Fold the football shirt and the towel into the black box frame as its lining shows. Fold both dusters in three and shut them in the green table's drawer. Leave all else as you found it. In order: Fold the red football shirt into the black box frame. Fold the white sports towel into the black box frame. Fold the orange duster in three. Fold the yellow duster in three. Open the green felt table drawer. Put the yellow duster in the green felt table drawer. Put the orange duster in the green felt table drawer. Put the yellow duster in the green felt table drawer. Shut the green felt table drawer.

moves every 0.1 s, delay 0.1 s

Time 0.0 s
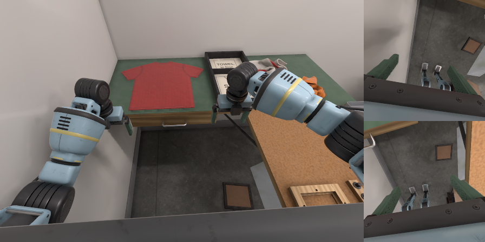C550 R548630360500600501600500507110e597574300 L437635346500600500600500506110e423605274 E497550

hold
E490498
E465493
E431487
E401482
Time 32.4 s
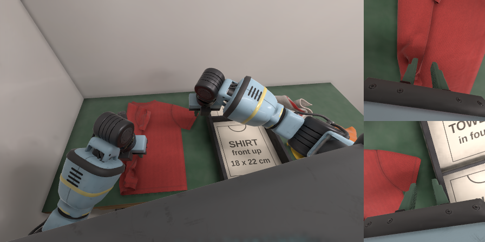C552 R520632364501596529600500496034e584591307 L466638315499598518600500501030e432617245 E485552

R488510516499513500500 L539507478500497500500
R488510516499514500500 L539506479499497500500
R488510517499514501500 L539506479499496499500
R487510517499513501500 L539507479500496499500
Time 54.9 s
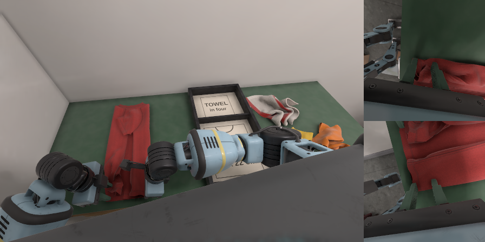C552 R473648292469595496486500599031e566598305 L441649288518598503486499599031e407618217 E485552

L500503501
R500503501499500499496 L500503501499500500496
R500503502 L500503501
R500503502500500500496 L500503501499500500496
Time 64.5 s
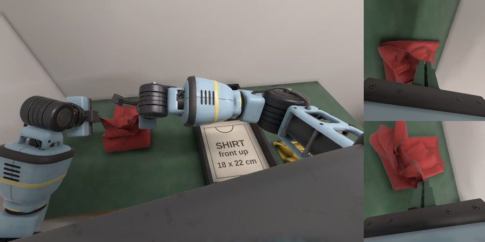C552 R466615349467581549496447585003e562577318 L428615343499581559494441581003e413611247 E485552

R500502521 L490502520
R498508523501500500500 L492509522
R497516525 L494515525501500501500
R497519526501500500500 L495518526
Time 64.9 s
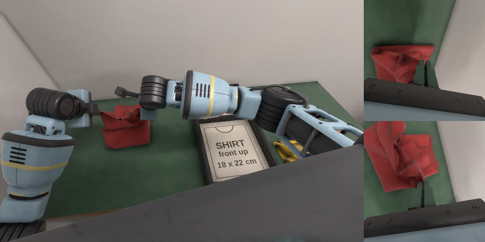C552 R466619359467581549496447585003e560577318 L424619353498581559494441581003e414608252 E485552

R497518526 L494517526501499501500
R497518526501500500500 L494518526501499501500e503492513
R497519525502500500500 L495518525501500501500
R498520522 L496519522501500501500
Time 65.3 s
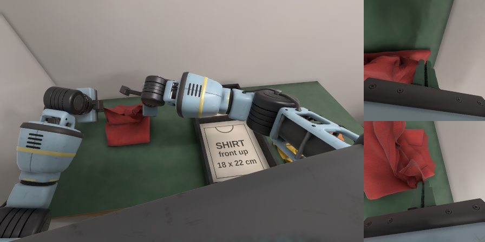C552 R464627370468580551496445584003e555578317 L422627364497580560494440580003e416604258 E485552

R498521517 L498520519501500501500
R498523515 L499521517502500501500
R497523515501500501500e486503496 L499521516501499501500
R497523516 L499521517501499501500
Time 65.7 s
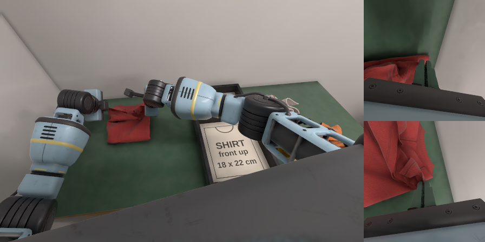C552 R463637377467579551496445583003e549580315 L421636372495579561495439579003e420602262 E485552

R497520515 L499519516
R498513508 L500513509501500501500
R500504503 L499503503
hold
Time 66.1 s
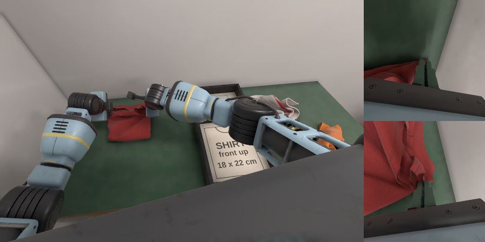C552 R462642382467579552496444583003e544581313 L421641377494578562496438578003e422600266 E485552

hold
R500500500
hold
R500500500500500500506 L500500500500500500506
L500501500
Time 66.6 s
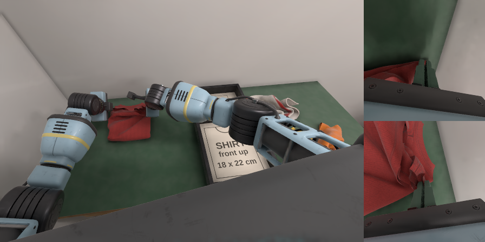C552 R462642382467579552496444583008e544581313 L420641377494578562495438578005e422600266 E485552

R500501501500500500508 L500502501500500500511
hold
R499501501500500500508 L500501501500500500508
L499501501
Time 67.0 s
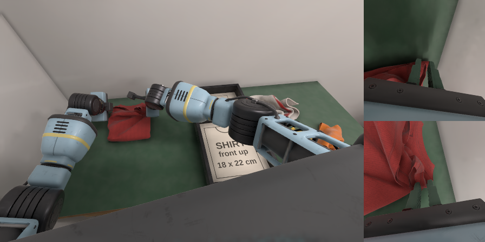C552 R462642382467579552496444583023e544581313 L420642377494578562495438578024e422600266 E485552

R500499500500500500505 L499499500500500500504
R501494497 L499494497
R503490494500500500504 L499490494500500500504
R504488494 L499488492
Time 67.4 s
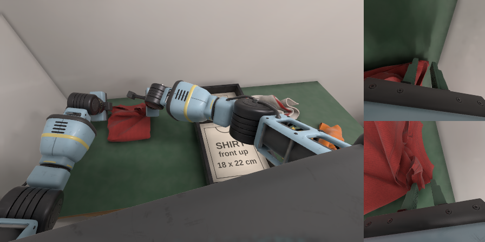C552 R463640381467579552496444583032e546581314 L420640376494578562495438578032e421600265 E485552

R506487492499500500500 L499488492499500500500
R513488485494499501500 L499489491497500500500
R520490478489498501503 L501490489496500500503
R524491475487497501500 L502490488495500499500
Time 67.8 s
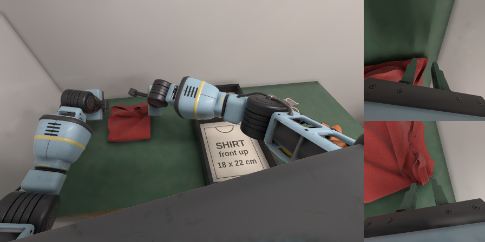C552 R468635374466583545496451587035e556580316 L420635372494580559496441580035e420602263 E485552

R524490474487497501500 L502490488495500499500
R523490474487497500500 L501490489496500500500
R523490474486497500503e527493502 L501491488495500500503
R524490474486497501500e527493501 L501491488495500499500
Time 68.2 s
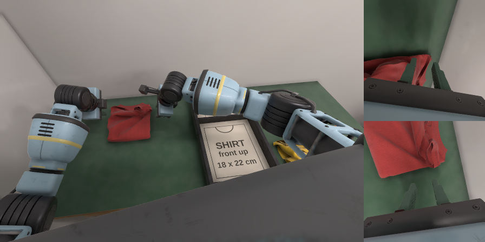C552 R479631363464589527492469595038e569578318 L421631366495585553495447584038e418602262 E485552

R521491478488498501500 L501491490496500499500
R512496487 L501496494e495499500
R503499496497499500500
hold
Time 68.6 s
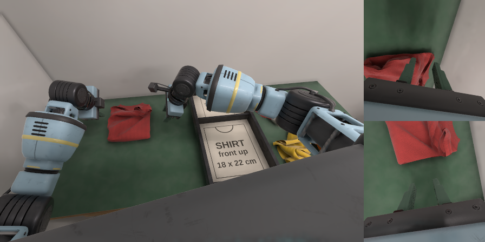C552 R484629357462591516490479597038e576577317 L421628363495586550495450586038e416601262 E485552

R499499501500500500500
hold
hold
hold
L500500500499501501500
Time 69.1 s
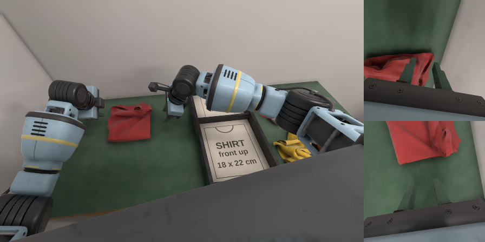C552 R484628357462591516490479597038e576577317 L421628364495586550495450586038e417601262 E485552

L501501499499503502500
L501501498499505503500
L500501497499507504500e501501499
L500501498498509505500
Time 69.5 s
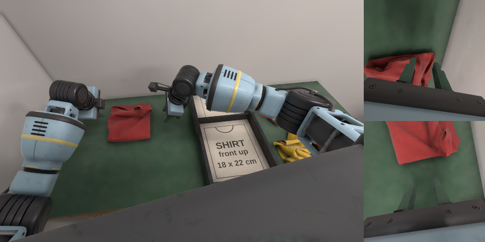C552 R484628357462591516490479597038e576577317 L421628363495587549503451587038e416601262 E485552

L502503497497511506500e502501501
L501503496497513507500
L502503495497514507500e502501499
L501502495497516508500e503500500
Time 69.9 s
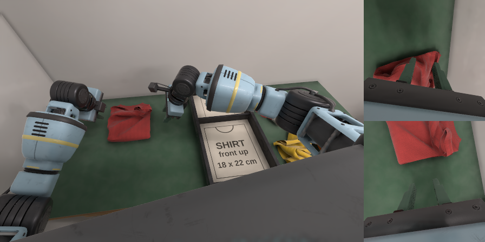C552 R484628357462591516490479597038e576577317 L422629361495588546524456587038e417601262 E485552

L502504495496518508500e502501500
L502505494495520509500e501501500
L502503494495521510500e501501501
L502502493495522510500e501500500
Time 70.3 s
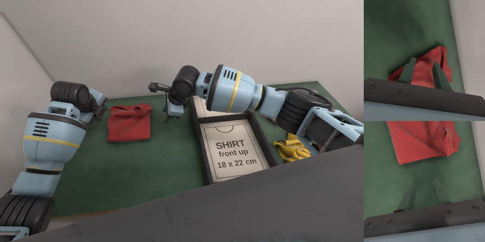C552 R484628357462591516490479597038e576577317 L423631359496591542554467577038e417601262 E485552

L502504493495523510500e502501499
L503503493495525510500e502501499
L503505492495526510500e501501499
L503504492495527510500e501501499
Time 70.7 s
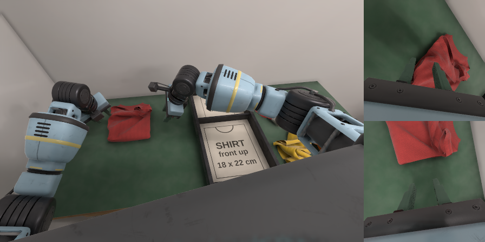C552 R484628357462591516490479597038e576577317 L423633356496593537580480557038e418602262 E485552

L502503492494528510500e502500500
L503505491494529509500e502501500
L502504492495529509500e501501500
L502503491495529509500e501501500
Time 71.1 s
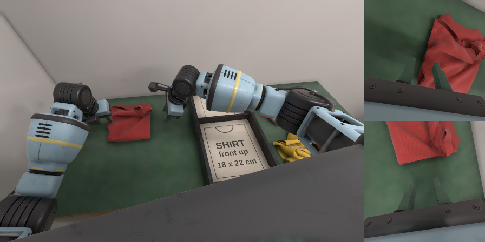C552 R484628357462591516490479597038e575577317 L425635352497595530599499514038e418603261 E485552

L503503491494529508500e502501500
L503503491494530507500e502500501
L502503492495529507500e501500500
L502502492495529507500e501501500
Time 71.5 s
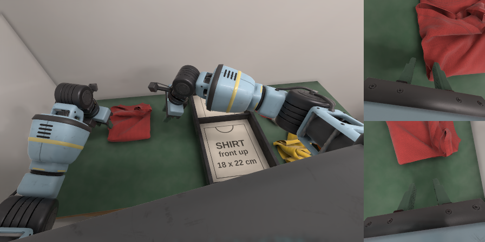C552 R484628358462591516490479597038e575577317 L426636348498597523595509470038e419603261 E485552

L503503492495528506500e502501500
L503502492495527505500e502501500
L502501492495526504500e501500500
L502503492496525504500e501501499
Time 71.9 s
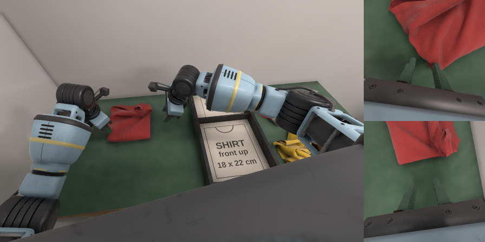C552 R484628357462591516490479597038e576577317 L427637344498599517574513433038e420603261 E485552

L501502493496524503500e501501499
L501501493496522503500e501500500
L502502494496520503500e501501500
L502501495497519502500e501501500
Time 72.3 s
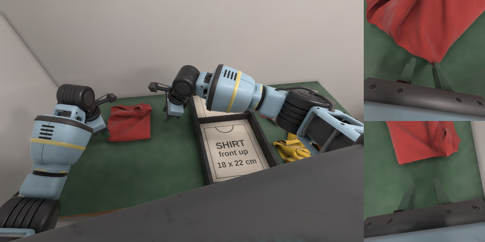C552 R484628357462591516490479597038e576577317 L428637341498599512546511412038e420603261 E485552

L501501495497517501500e501501499
L501500496498515501500e501500499
L501501496498513501500e501500499
L501501496498511501500e501500500
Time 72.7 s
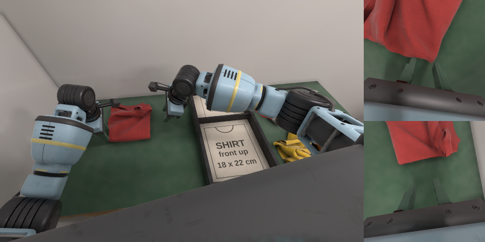C552 R484628358462591516490479597038e576577317 L428638340499600509524509403038e420604261 E485552

L501501497499508501500
L501501498499506501500
L500500499499504500500
hold
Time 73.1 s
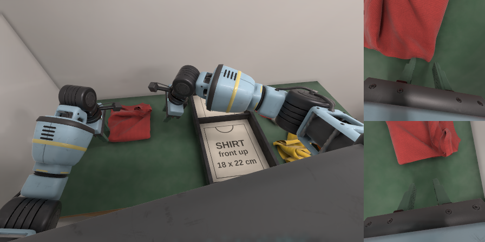C552 R484628358462591516490479597038e575577317 L428638339499600507514507401038e420604261 E485552

L500500500500501500500
hold
hold
R488507491496499498500
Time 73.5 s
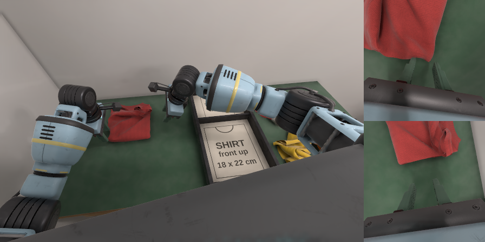C552 R484628358462591516490479597038e575577317 L428638339499600507513507401038e420604261 E485552

R476514482493499496500
R471516479492499495500
R472516479491499495500
R473515479491499495500
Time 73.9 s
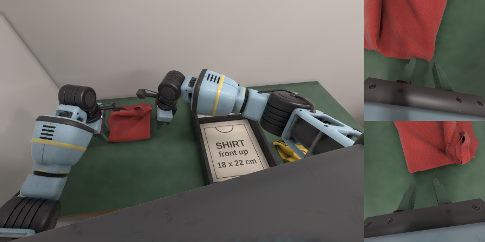C552 R473635349469595504488492599038e562579317 L429638339499600507513507401038e420604261 E485552

R474514480492499496500
R484509488495499498500
R495503496
R500500500
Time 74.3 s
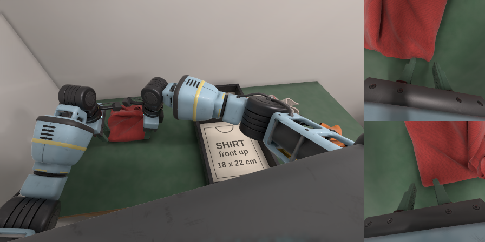C552 R466639344472596496486500599038e552581315 L429638339499600507513507401038e420604261 E485552

hold
hold
R499506502502500500500 L501507501
R498512504503500500500 L503514502
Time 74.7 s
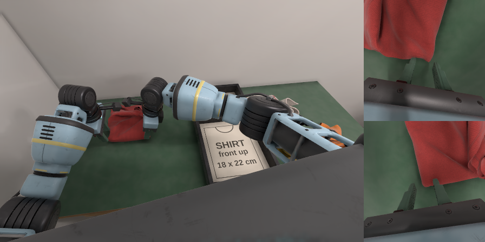C552 R466640344472596497486499599038e552581315 L429639339499600507513507401038e420604261 E485552

R497515504504501500500 L505517502
R496512504504501500500 L504515502
R498507502 L503508502
L501502501
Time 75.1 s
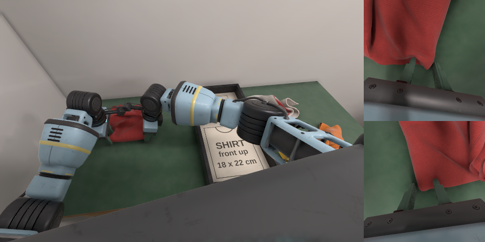C552 R465645346472596502487495599038e550583314 L430645340499600507513507401038e422605261 E485552

hold
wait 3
R500501500 L500502500
R500503500 L500503500
R500504500 L500504500
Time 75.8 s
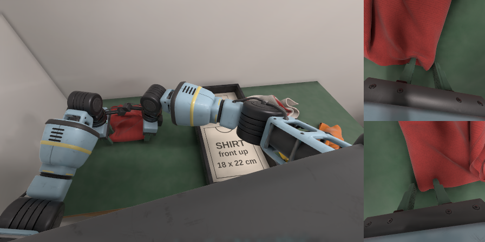C552 R465645346472596502487495599038e550583314 L430646340499600507513507401038e422605261 E485552

R500503500 L500503500
R500503500 L500503500
R500504500 L500503500
R500504500 L500504500
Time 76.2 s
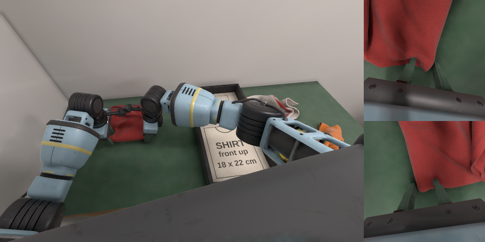C552 R465647346472596502487495599038e550584314 L430647340499600507513507401038e422605260 E485552

L500504500
R500502500 L500503500
R500503500 L500503500
L500504500
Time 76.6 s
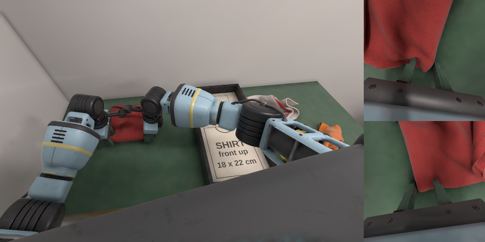C552 R465647346472596502487494599038e550584313 L430648340499600507513507401038e422605260 E485552

hold
R500503500
L500503500
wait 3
R500503500500500500495 L500503500499500500496
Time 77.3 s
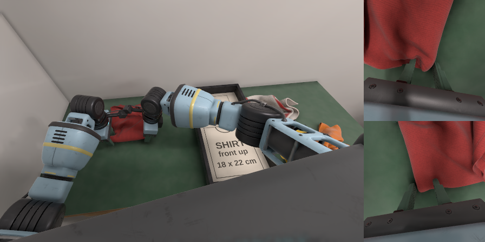C552 R464647346472596502487494599038e550584314 L430649340499600508513508401038e422605260 E485552

R500503501
R500503500499500499495 L500503500499500500494
R500503500 L500503500
R500503500499500500495 L499503500499500500495
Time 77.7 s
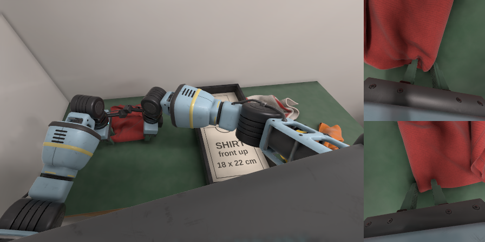C552 R464647346472596503487494599030e549584313 L430649340499600508513508401030e422605260 E485552

R500503500 L499503500
R500503500499500499495 L500503500499500500495
R500503501 L500504501
R500503501499500500494 L499504501499500500495
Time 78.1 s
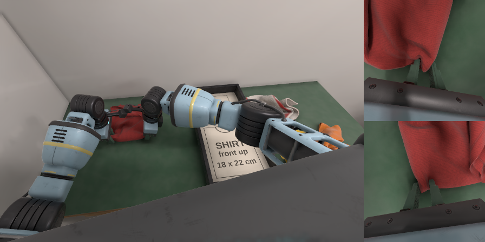C552 R464647347472596503488494599022e549584313 L430649341499600508513508401021e422605261 E485552

L499503500
R500503501500500500494 L500503500499500500495
hold
R499503501499500499495 L499503500499500500495
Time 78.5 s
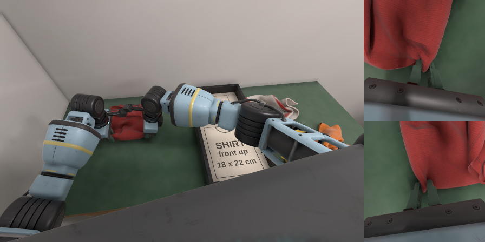C552 R464647347472596503488494599014e549584314 L430649342499600508514508401014e422604261 E485552

L499503501
R499503502500500500496 L499504501499500500496
L499504501
L499503502
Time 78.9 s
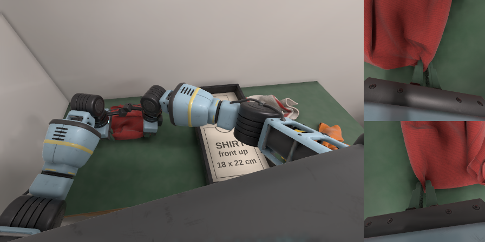C552 R464647348472596503488494599008e548583314 L430649342499600507514507401008e422604262 E485552

R499503502
L499504502
hold
hold
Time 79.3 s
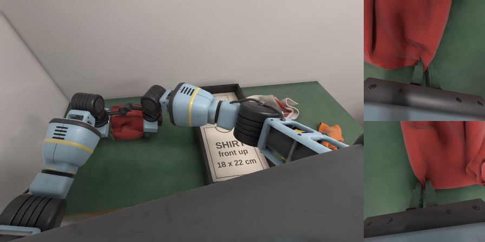C552 R464647348472596502487494599007e548583314 L430649342500600507513507401007e422603263 E485552

R500504501
L499503501
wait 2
R500496503503500501500 L499496502505500501500
R500489504506501502500 L499488504510500501500
R500485504507501503500 L499484504513500501500
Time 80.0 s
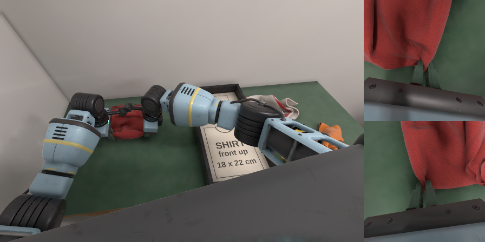C552 R464646348471596505488491599007e551583314 L430647342499599512513512402007e422605259 E485552

R500483503507501504500 L500482504513500501500
R500483503507501504500 L500483503513500501500
R500483503507501503500 L499483504513500501500
R500483504507501503500 L500483504512500501500
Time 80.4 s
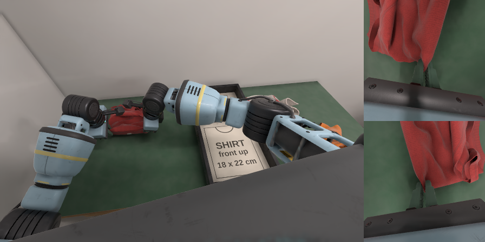C552 R464639349467593514490481598007e555582315 L430640344498596529513529405007e419608255 E485552

R500482503507501503500 L500482503512500501500
R502478501506501503500 L502477501511500501500
R504473499505501504500 L504472500509500500500
R505470499505501504500 L504469499508500499500
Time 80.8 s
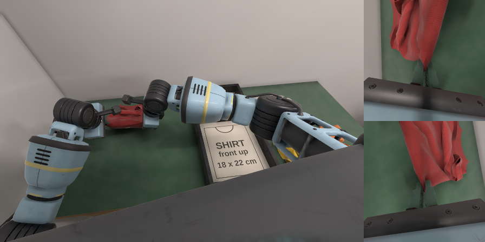C552 R465629350462589525493470595007e561580317 L431629345496588547513547413006e417611250 E485552

R505470498505500503500 L504470499508500499500
R504470498506500503500e512489506 L504470499508501499500
R504469498506501504500e512488505 L504470499509501499500
R505470499505501503500 L505469498509500499500
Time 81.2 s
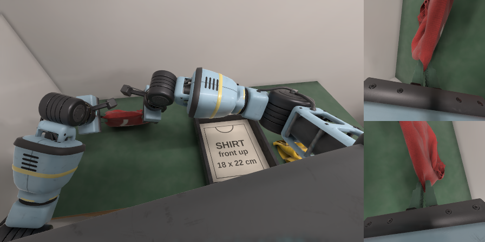C552 R467615349457584533495461592007e567575319 L432616345498582558513557419006e416611249 E485552

R505468499505500503500 L505468499508500499500e503500502
R504471498505500504500 L505470499508501499500
R504470499505501504500 L505470499508501499500
R504469499505501503500 L504469499509500499500
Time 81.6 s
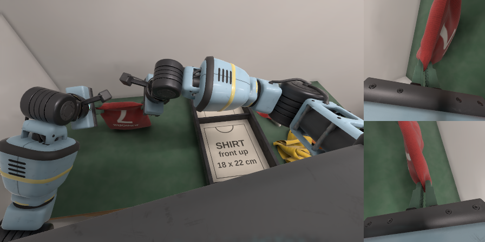C552 R469602349453579540498454589007e571571320 L434602344499573568513567427006e417610250 E485552

R504472498505501503500 L503471499508500499500
R503483499 L502482499505500500500
R501494500501500501500
hold
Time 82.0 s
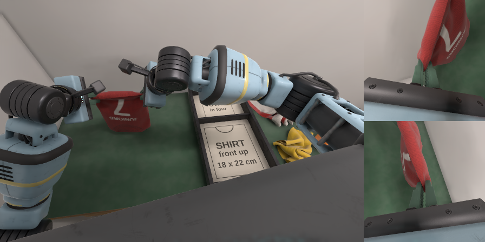C552 R470592348451575544501449586007e573569321 L435592344500567574514574434006e416609251 E485552

hold
hold
L500500500
hold
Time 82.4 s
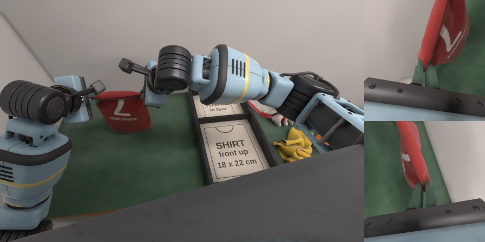C552 R470592348451575544501449586007e573569321 L436592344500567574514574434006e416609251 E485552

hold
hold
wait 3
R506499494498504503500 L506499501500504501500
R511497489495507506500 L512497503500508503500
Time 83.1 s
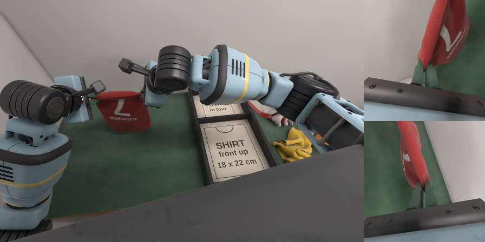C552 R471592347450574545504451587007e574570321 L437592344501567574512574433006e416609251 E485552

R513498487493509508500 L514497503500510504500
R512499488492509508500 L514499503500510505500
R512500488492509508500 L513501504500509505500
R512500489493509508500 L512500504500509504500
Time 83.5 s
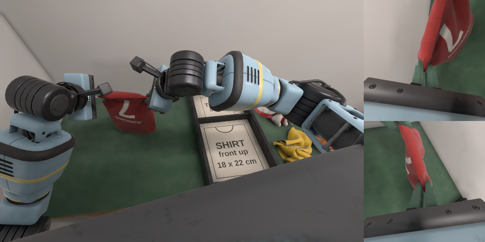C552 R477591342447573543521462590007e580574318 L442591345507567574497574433006e415607254 E485552

R512500488493508508500 L513500504500510504500
R512500488492508508500 L514500503500510504500
R510500488491508507500 L514500503500509504500e503497505
R509500489491509507500 L515500503501509504500
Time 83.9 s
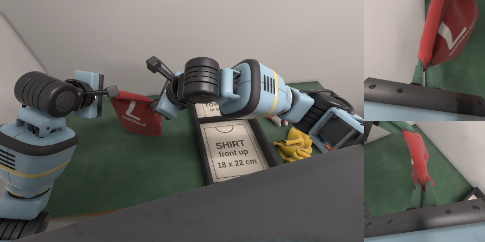C552 R482591337444572541536476590007e585578315 L448591347513568572483573434006e415606256 E485552

R509500489492508507500 L516500503501509504500
R509500489492508507500 L516500503500509504500
R509500489491508508500e511505494 L516500503500509504500
R509500488491508508500e511505493 L515500503501510505500
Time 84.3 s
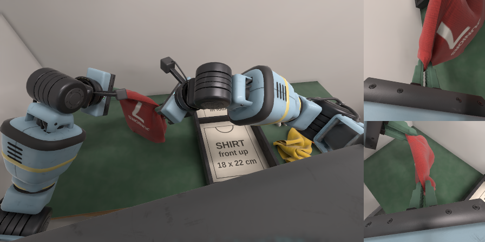C552 R485591332441571539549493587007e590581312 L455591348519569570469572438006e416604259 E485552

R509500489491508507500 L516500503501510505500
R508499489491508507500 L516499503501509504500
R508501489491508507500 L517501502501509504500
R507500490491508507500 L517500501501509504500
